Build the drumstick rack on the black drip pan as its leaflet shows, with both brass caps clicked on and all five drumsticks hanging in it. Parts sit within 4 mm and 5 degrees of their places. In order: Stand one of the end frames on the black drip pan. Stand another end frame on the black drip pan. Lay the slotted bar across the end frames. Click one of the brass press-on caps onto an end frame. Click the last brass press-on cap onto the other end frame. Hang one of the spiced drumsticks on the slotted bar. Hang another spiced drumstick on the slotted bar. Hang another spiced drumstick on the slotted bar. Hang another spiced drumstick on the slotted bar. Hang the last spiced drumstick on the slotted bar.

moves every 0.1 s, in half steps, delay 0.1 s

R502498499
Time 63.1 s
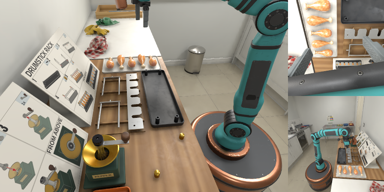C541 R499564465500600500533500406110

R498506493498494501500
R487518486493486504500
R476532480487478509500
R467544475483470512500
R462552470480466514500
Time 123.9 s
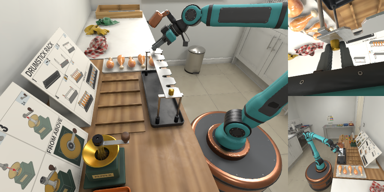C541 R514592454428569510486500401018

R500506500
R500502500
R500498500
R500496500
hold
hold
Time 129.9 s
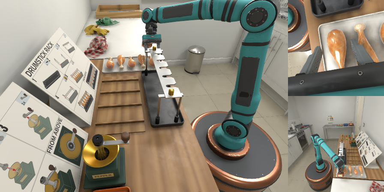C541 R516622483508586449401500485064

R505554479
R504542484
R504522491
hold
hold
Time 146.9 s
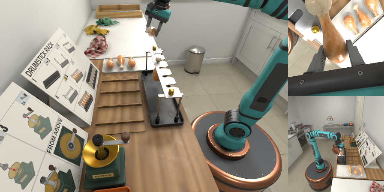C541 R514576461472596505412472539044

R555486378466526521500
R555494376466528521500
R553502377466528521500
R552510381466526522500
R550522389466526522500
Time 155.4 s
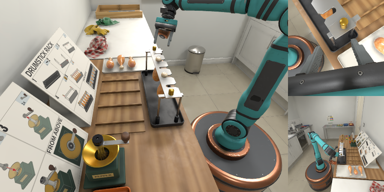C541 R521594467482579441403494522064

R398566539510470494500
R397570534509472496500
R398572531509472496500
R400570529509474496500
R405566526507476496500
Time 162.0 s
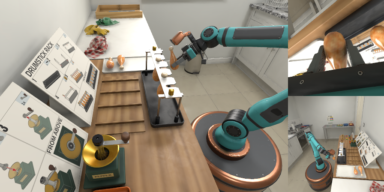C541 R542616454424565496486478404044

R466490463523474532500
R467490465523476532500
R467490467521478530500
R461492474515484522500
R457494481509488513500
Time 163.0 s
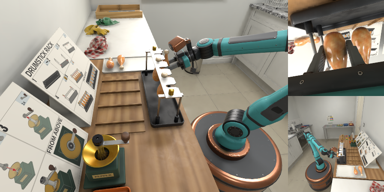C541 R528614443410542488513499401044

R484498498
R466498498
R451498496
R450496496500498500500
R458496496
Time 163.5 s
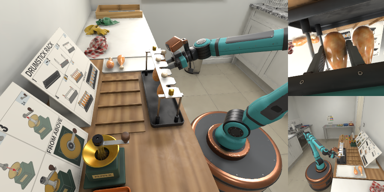C541 R522614443410542489512499401044

R464498495
R474502498
R480504497
hold
R498500500
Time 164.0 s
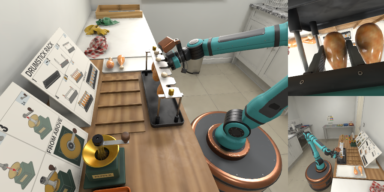C541 R515615442410542488513499401044

hold
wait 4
R501498502
hold
hold
hold
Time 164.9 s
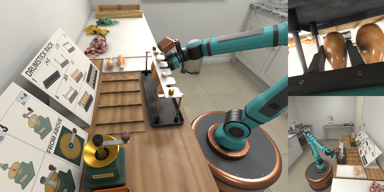C541 R515615442410541488513499401044

R500500500500502500510
hold
hold
hold
R506496501
R524496504
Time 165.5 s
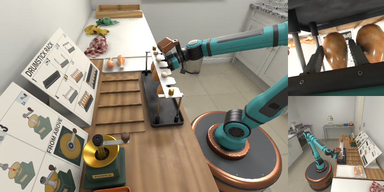C541 R514615442410542489512499401054

R544494505
R566492508
R574490508
R568492508
R552494507
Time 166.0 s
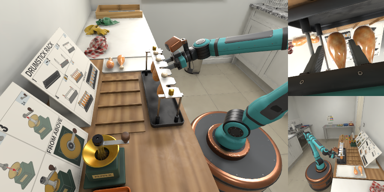C541 R527614444410541489512499401054

R530496503
hold
hold
hold
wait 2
R507480506508494494500
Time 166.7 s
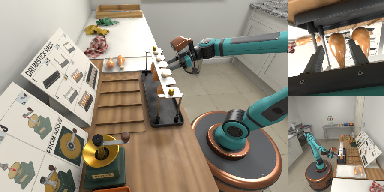C541 R531614444410541489512499401054

R511462513515488489500
R518442519523480481500
R521434524528476478500
R522430526530476477500
R520432530530476477500
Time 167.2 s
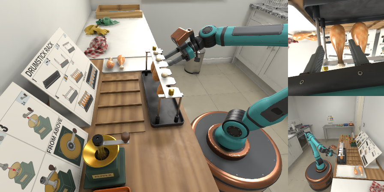C541 R534603448418555485526514405054

R511438530531476475500
R502444533531474475500
R493450535531474475500
R487456536530474477503
R479462536530474477500
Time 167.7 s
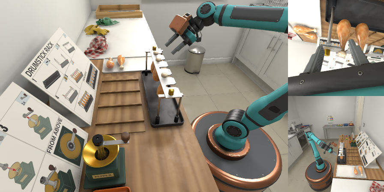C541 R535592454431571485546527415054

R472470538530474477504
R463476540531474475500
R457482543531476475500
R446488544532476477500
R440496545532474477504
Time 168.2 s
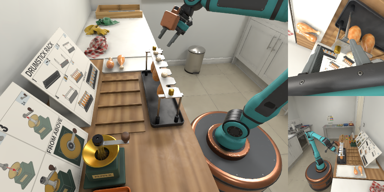C541 R526586463449586494568535436058

R433502545532474477500
R431506547531474475500
R427512544530476477500
R425516543530476477503
R424524539532474477500
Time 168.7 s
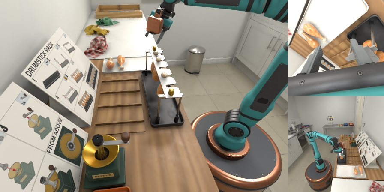C541 R511588472464593505584534457065

R423528537532474477500
R422536534532474477500
R422542532532476477500
R421552528532476477500
R420560526530476477500
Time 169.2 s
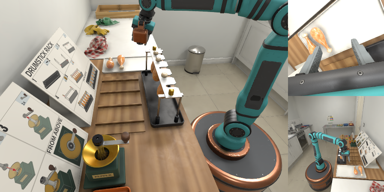C541 R492597481480595525596524485065

R417568521530474477500
R415574520530474477500
R418576517532474477500
R420572515530476479500
R435558513525480481500
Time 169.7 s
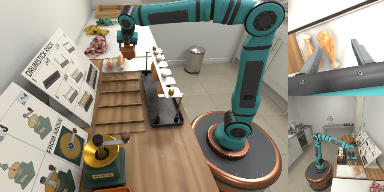C541 R473613486490589544599507508065

R450542510520486486500
R474522506
hold
hold
R502496499
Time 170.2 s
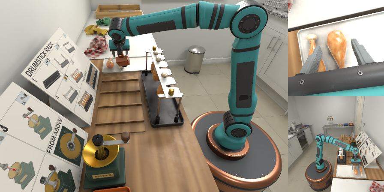C541 R466619487493586551599500514065

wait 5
R503496497
hold
hold
hold
R502522509
R502544517500500500495
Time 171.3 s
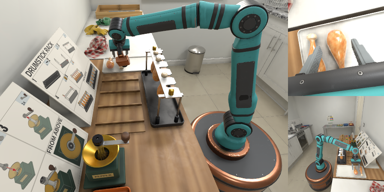C541 R466619487492586551599500514065

R501558523
R500548518
R502528511
hold
R502500500
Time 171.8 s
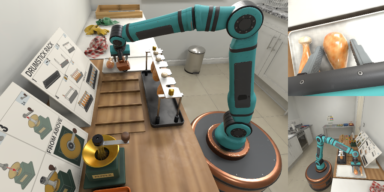C541 R466630490493586551599500514060

R502498499500500500492
hold
R502496499500500500492
hold
R502496499500500500492
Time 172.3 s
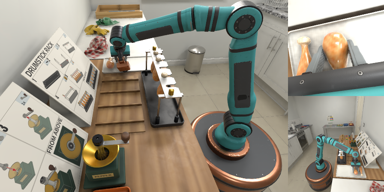C541 R466630490493586551599500514046

hold
hold
hold
R504466499500502502492
R509434496
R528402488492506506500
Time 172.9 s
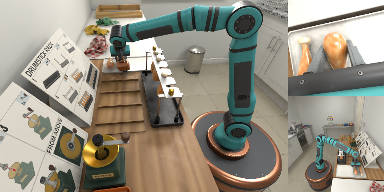C541 R466626490493586551599500514044

R550392479485512511500
R571390472475518517500
R580392468473520518500
R583396465470520520500
R583398463470520520500
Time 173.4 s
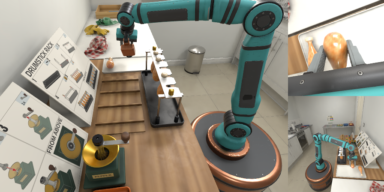C541 R480603485488592537599512501044

R586400459468520521500
R590404454468522521500
R591414446466522522500
R591424438466524522500
R591438432466524522500
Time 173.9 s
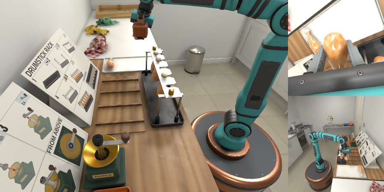C541 R497585476478596519595525482044

R590448427466524522500
R589458423466524522500
R590466419466522522500
R587476412466522522500
R586484410466522522500
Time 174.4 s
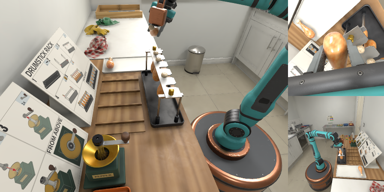C541 R518575458462592498583533456044

R582492409466524522500
R579498412466524522500
R572506415466524522500
R563514419466522522500
R554524421468522523500
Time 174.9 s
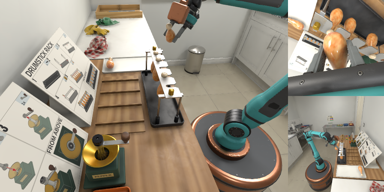C541 R533575441447583484569532435044

R545534427468522523500
R536546430466524522500
R524558436466524522500
R510572441466522522500
R499584446468522523500
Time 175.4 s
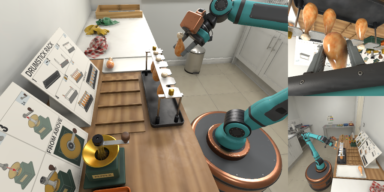C541 R541586423429566476549522416044

R489596452465522524500
R482602454468524523500
R478604457468524523500
R475598461470522521500
R468574470477516517500
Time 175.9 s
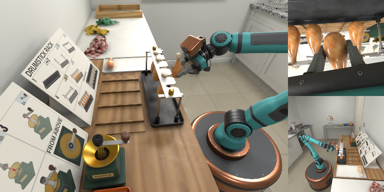C541 R538608413415546475531506405044

R464546481485510509500
R471518491
R484506498
hold
hold
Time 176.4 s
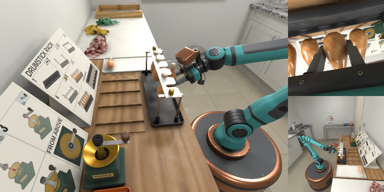C541 R533614410412541476527501404044

hold
hold
hold
R498498501500500502500
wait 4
R484498500
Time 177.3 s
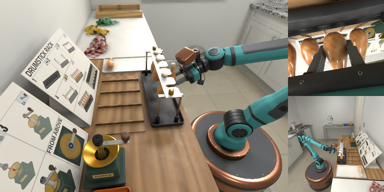C541 R532614410412541476527501404044

R466498498
R450498496
R450500496498500500500
R456498495
R464500495
